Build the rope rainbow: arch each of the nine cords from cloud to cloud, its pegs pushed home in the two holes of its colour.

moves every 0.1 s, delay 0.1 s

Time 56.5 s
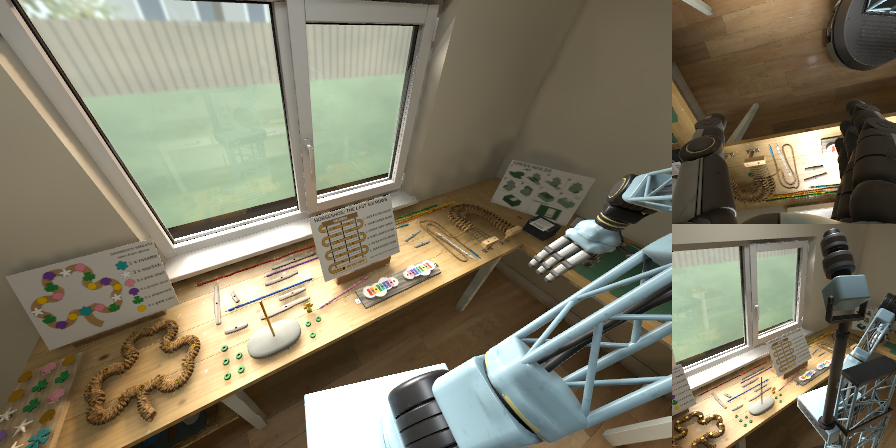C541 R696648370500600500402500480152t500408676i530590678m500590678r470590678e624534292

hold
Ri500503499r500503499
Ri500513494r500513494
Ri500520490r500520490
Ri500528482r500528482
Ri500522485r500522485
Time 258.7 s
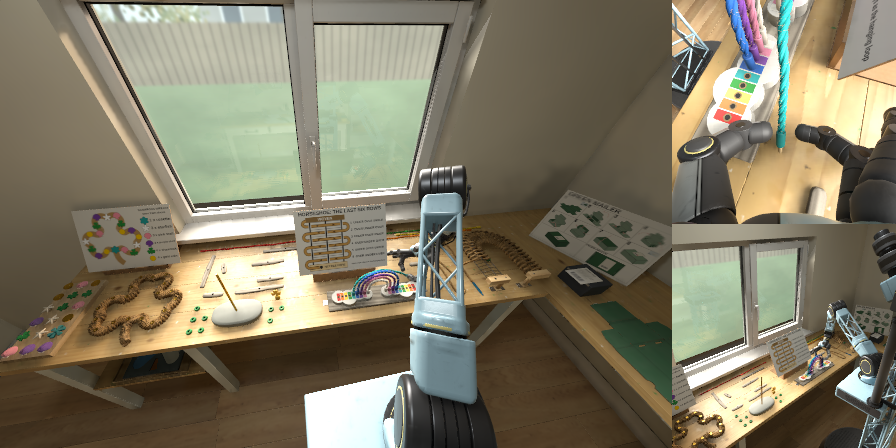C541 R589721416443577470457503590027t500474658i530625657m500524660r470625657e577582379

R496505498502501503500t500504500m500496500
R494506497t500505500m500495500
R494507497501502503500m500495500
Rt500504501m500495500
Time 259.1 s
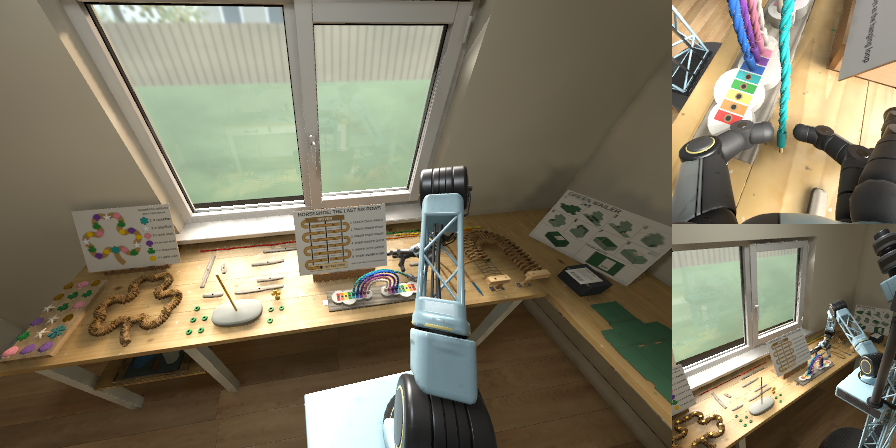C541 R588721416442576470457503590021t500476657i530625657m500520660r470625657e578582379

R496507499502501502500t500503501m500495500
Rt500504501m500495500
Rt500504500m500495500
Rt500505500m500495500
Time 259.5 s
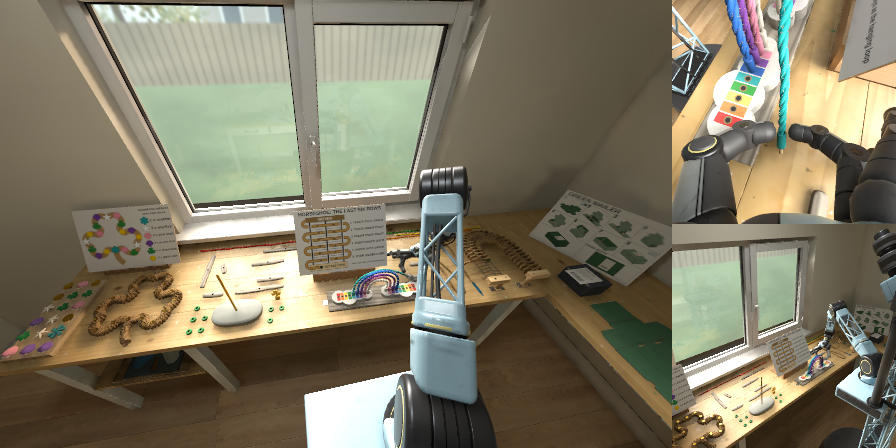C541 R588721416442576470458503590013t500478658i530625657m500515660r470625657e578582379

Rt500505500m500495500
Rt500504501m500495500
R498504498t500504501m500495500
Rt500500501m500498499
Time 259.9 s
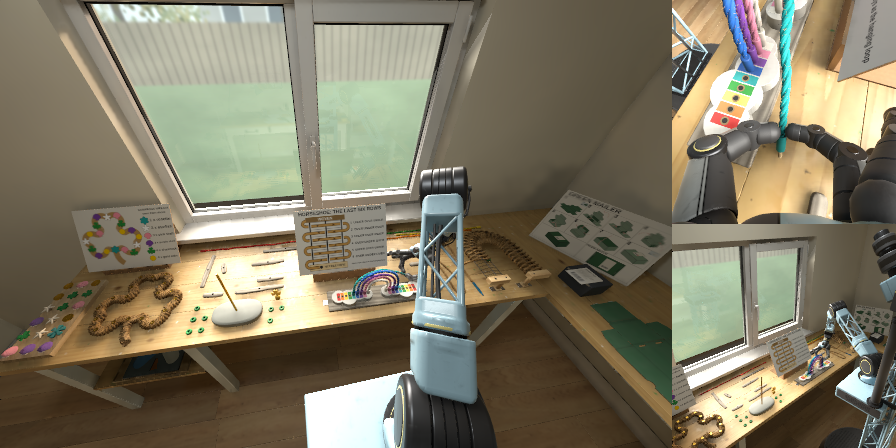C541 R587722416442576471458502591005t500483658i530625657m500512661r470625657e578583379

Rt500506497i500497503m500488493r500497503
R498502498t500512493i500494506m500478486r500493506
R497497496502503501500t500517490i500493506m500472481
R496490492501507501500t500516490i500492506m500473481r500492506
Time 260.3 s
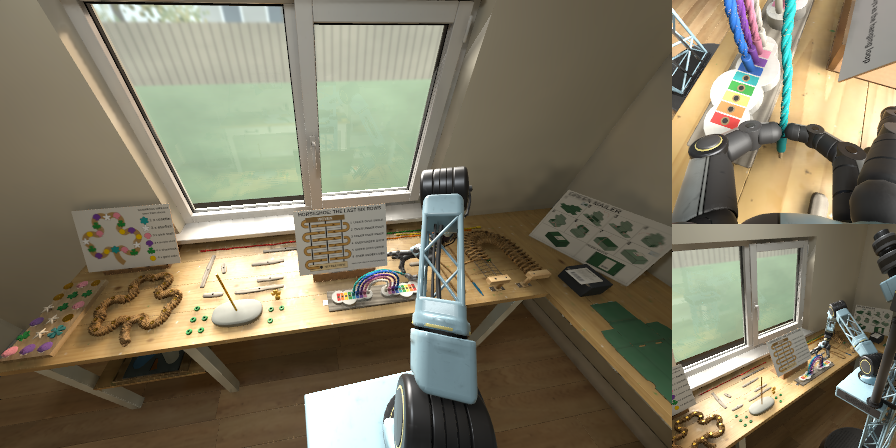C541 R587722415441576471458502591002t500485657i530622660m500511661r470621661e578583379

R496479486501513501500i500492506r500492506
R496469482501517501500i500492506m500473481r500492506e500461478
R495461477501520502500t500514492i500492505m500475483r500492505e500455472
R493460474500521505500t500511494i500492505m500480487r500492505e505456469
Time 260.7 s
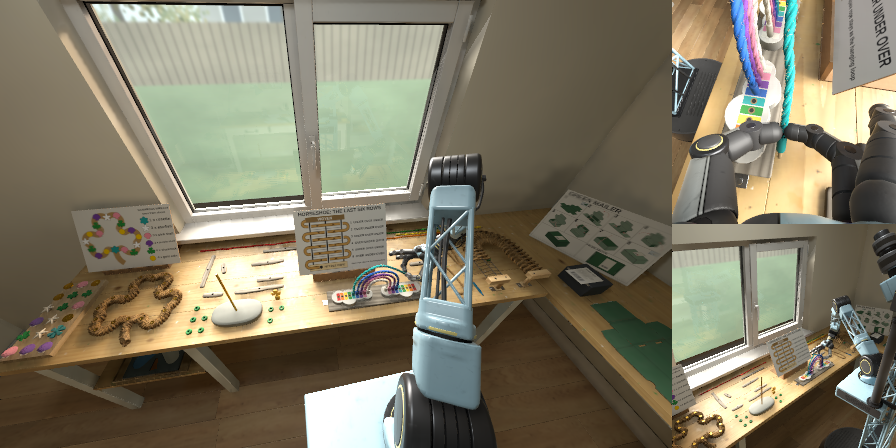C541 R585712409436575484477500597001t500485657i530612667m500510661r470612667e579571373

R494465473499518511500t500508496i500492505m500484491r500492505e516469473
R494474475499513517500t500510494i500492505m500482488r500492505e527489483
R492486482499508524500t500512493i500492505m500479486r500492504e539513496
R492496488500503529500t500514492m500477484r500495502e547535507
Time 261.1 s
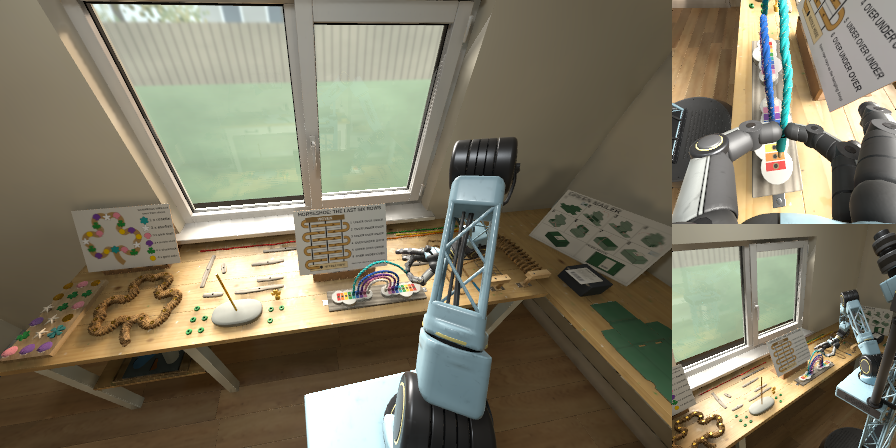C541 R582698399422562501501499600002t500485658i530603673m500510662r470602673e584557361

R493506493500501531500t500515491m500474482r500497501e550551513
R494512497501500530500t500517489i500499500m500472479r500496501e548560515
R495516498501500527500
R496518499501500523500r500497501
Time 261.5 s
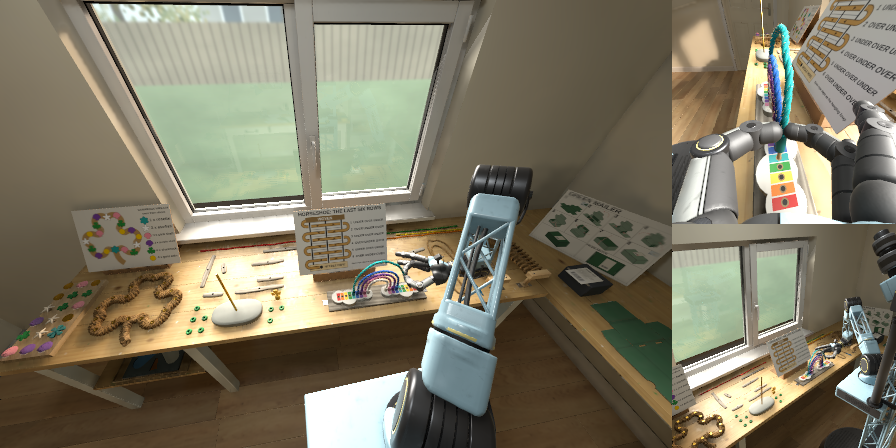C541 R578700396403526503503500600001t500486658i530598675m500510662r470596675e603574365

R497515499501500517500i500498501
R498511499501500511500i500497501
R499506500t500514492i500496501m500476483r500499501
R499503500500500502500t500511494i500496502m500480487r500496502
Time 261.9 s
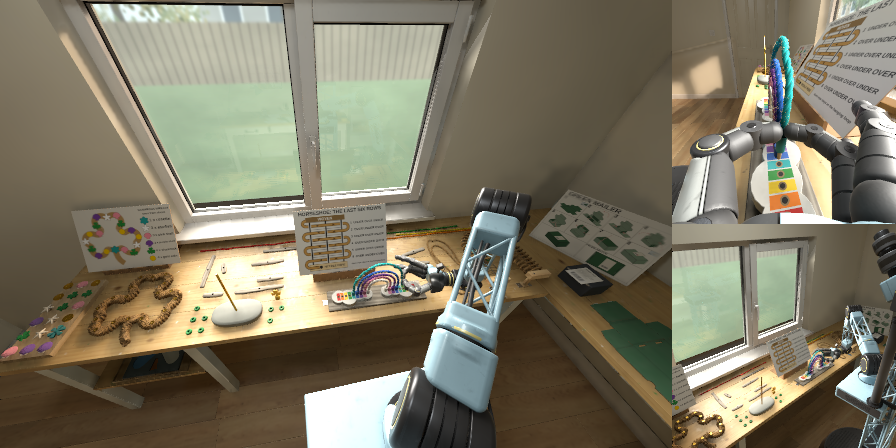C541 R577705396400505502502500600001t500486658i530596676m500510662r470594676e614593368

R500500500t500508496i500496502m500485491
Ri500498501r500499501
Ri500499500r500501500
R502503499501500500500i500501499m500484490r500502499
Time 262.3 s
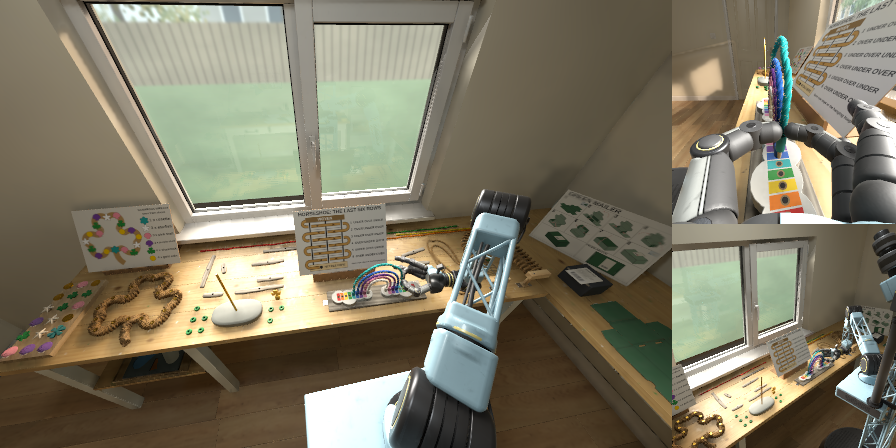C541 R577705396400504502502500600002t500485659i530592678m500510662r470592678e615594368

R504506498503500500500i500502499e511506495
R502507499r500501499e514504492
R498505500e511504494
R496505500e506503497
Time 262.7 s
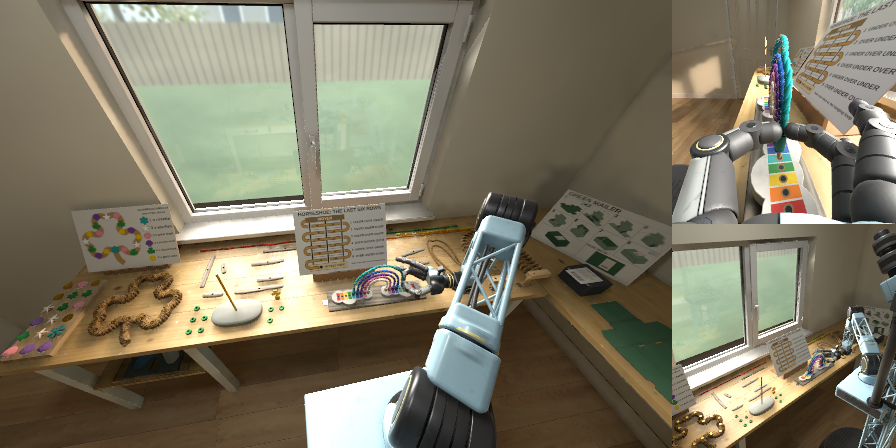C541 R578707396400503502502497600002t500485659i530594677m500510662r470593677e619596366

R496505500r500501500
R496504500
R496503501
R497502500
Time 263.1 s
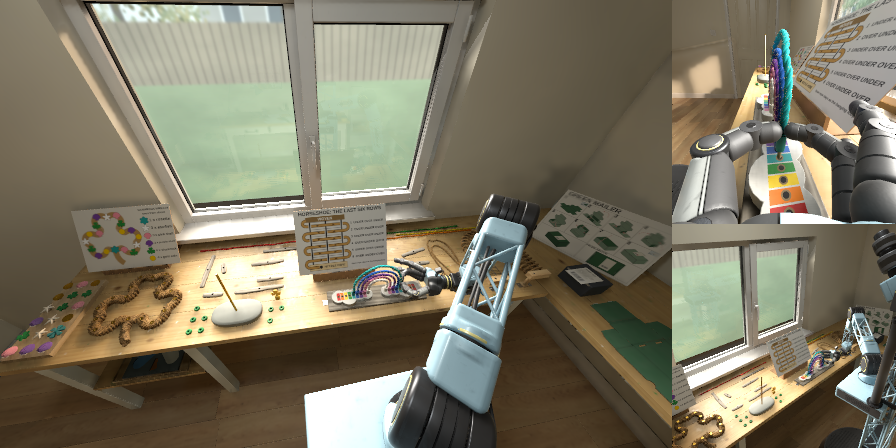C541 R576709396400504502502497600002t500485659i530594677m500510662r470595676e620597366

R499502500
R499503500
R500504500
R500503500
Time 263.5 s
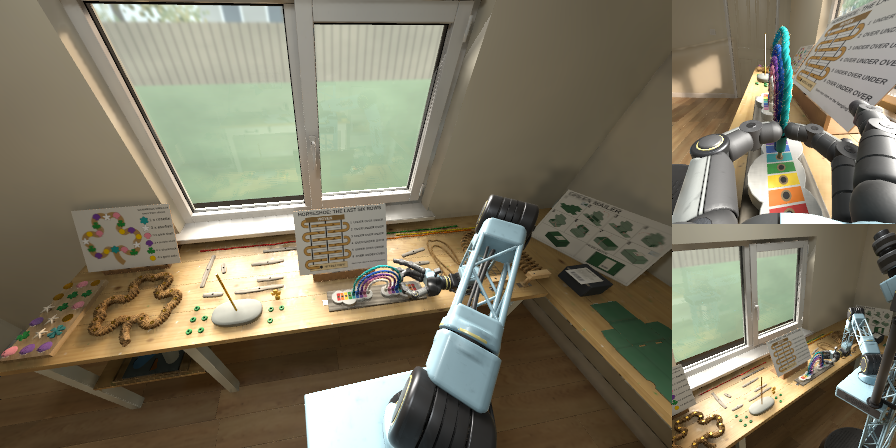C541 R576710396400504502502497600002t500485659i530594677m500510662r470594677e620598366

Rt500510494i500501500m500482488
Rt500512493m500479486
Rt500514492m500477484
Rt500516490m500474481
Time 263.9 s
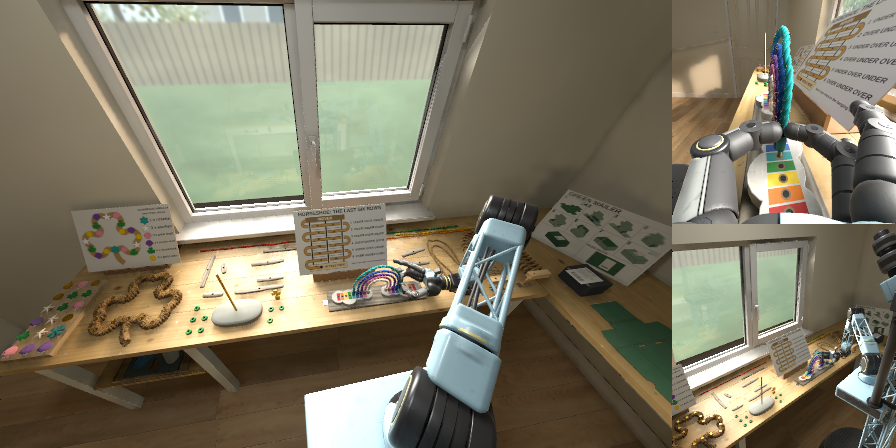C541 R576710396400504502502497600001t500485659i530595677m500510662r470594677e620599367

R500502499t500517489m500471479
R501502499
R503501499501500499500
R504501499501500498500t500517489
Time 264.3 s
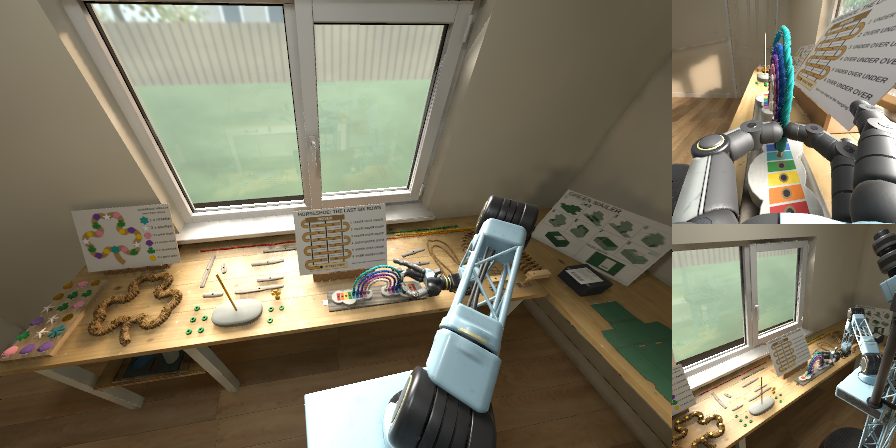C541 R576710396400504502502497600001t500486658i530595677m500510662r470594677e620599367

R504502499500500498500
R503504499500500498500
R503505499500500498500m500471478
R502506499
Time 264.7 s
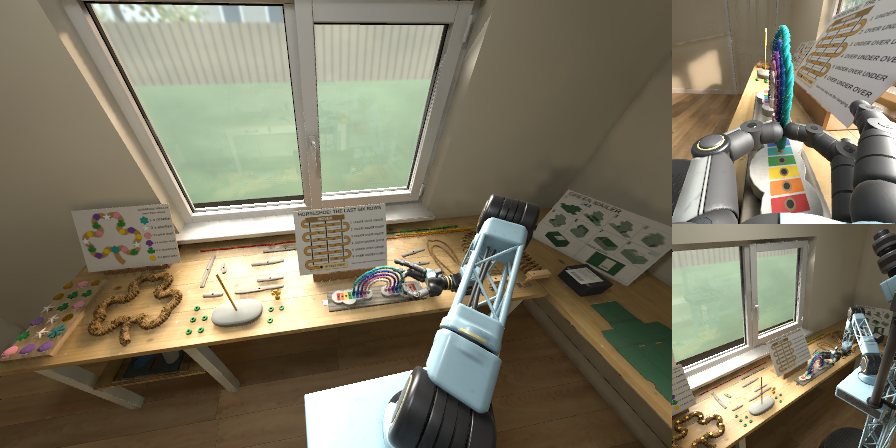C541 R578711395400507503502496600000t500486658i530595677m500510662r470594677e620598366

R501507499
R501509499
R501509500
R500507500
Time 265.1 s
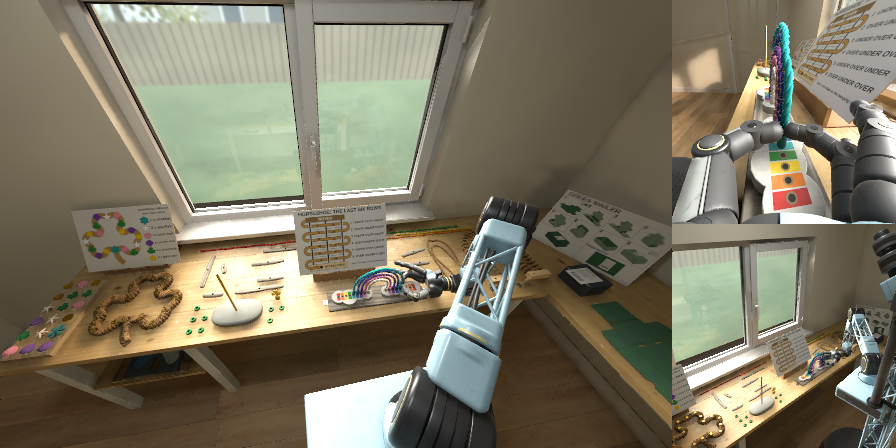C541 R578713395400507502502496600001t500486658i530595677m500510662r470594677e620599366

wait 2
Rt500515490i500501499m500473480r500502499
R500505500t500503497i500511494m500489490r500512494
R501504500t500486500i500517491m500513497r500521487
R501502500t500477501i500522487m500525499r500522486
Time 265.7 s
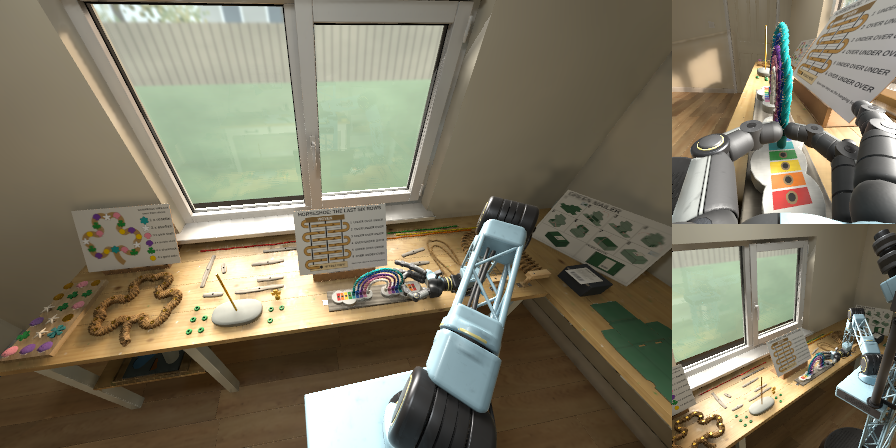C541 R578713396400507503502496600002t500485658i530600674m500511662r470600674e620599367

R502501499t500477502i500518488m500527500r500518487
R502498499t500482501i500512491m500518501r500511492
R504496499t500492501i500507494m500506501r500508494
R508495502501499499500t500498500i500505495
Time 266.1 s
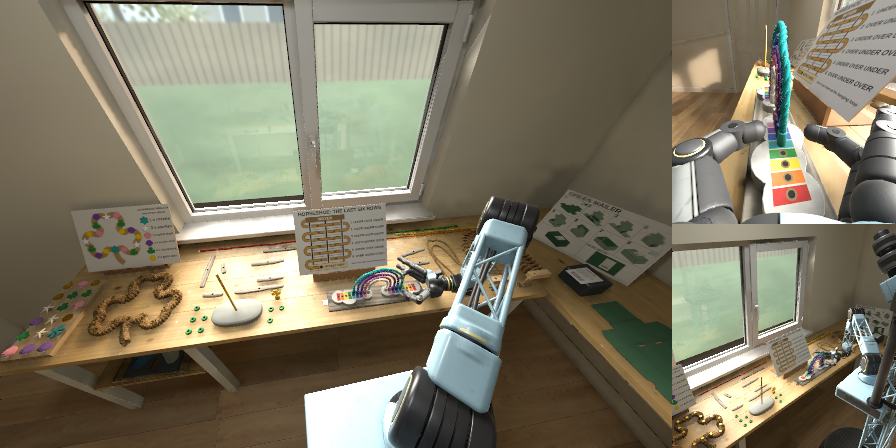C541 R579713395400507503502496600049t500463659i530621661m500536661r470622659e621599366

R512492510503494497500e492495504
R515488521505488493500i500504496
R514486537509480488500
R514485550514473484500
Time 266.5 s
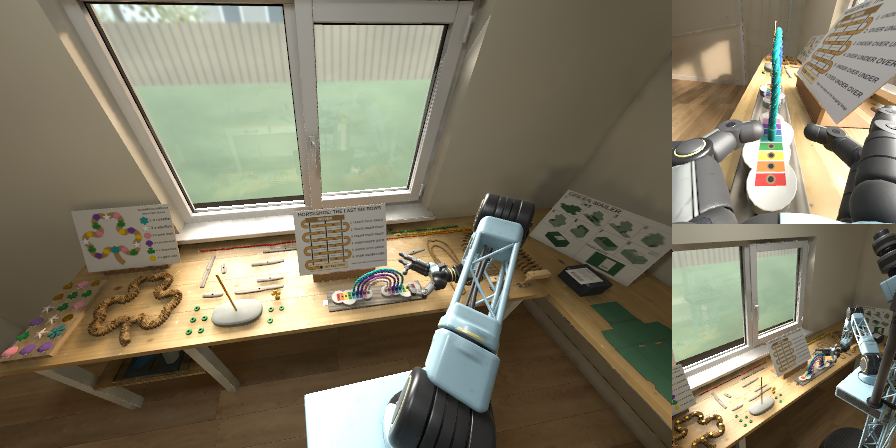C541 R584709401402515491490491599050t500462659i530621661m500535662r470625657e618597367

R512488557517469481500e459502524
R509492559518469480500i500505496e457508525
R507495560521468481500e459512523
R507498561524466481500e457513522
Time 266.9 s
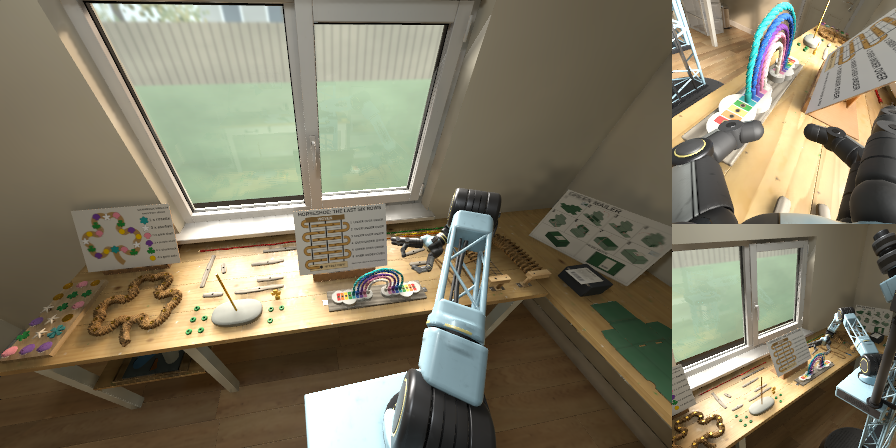C541 R590705424421546459445477580049t500463660i530623659m500535662r470625657e602597376

R505500560526465482500i500501499e458510519
R503501557528465484500
R504501553530465487500
R504501551531465490500
